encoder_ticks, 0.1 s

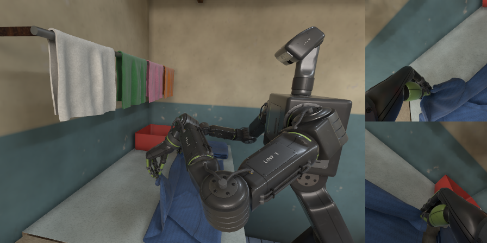R joints 18 46 -21 103 -152 53 -153, 554 -313 57, 27 1 -96, 96 5 27, 0, tips 16 39 124, 21 51 126, 3 47 125, -13 47 122, -28 49 109. L joints 59 41 -58 115 39 -92 62, 505 161 154, 0 0 -100, -100 -5 0, 0, tips 13 -44 125, 21 -52 126, 2 -49 127, -12 -43 120, -28 -50 109. Torso joints 465. Base. Camera 273 746 487, 24 -95 -21, -97 -25 4
2258,2569,1805,3219,319,2646,306,0,16,39,124,21,51,126,3,47,125,-13,47,122,-28,49,109,2723,2519,1383,3356,2495,1007,2748,0,13,-44,125,21,-52,126,2,-49,127,-12,-43,120,-28,-50,109,465,0,0,2048

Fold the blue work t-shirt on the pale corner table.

2256,2570,1806,3220,319,2645,307,0,20,75,105,19,29,115,5,39,120,-13,46,122,-28,49,109,2721,2520,1383,3361,2494,1005,2751,0,20,-83,105,18,-30,115,5,-36,120,-12,-43,120,-28,-49,109,465,0,0,2048
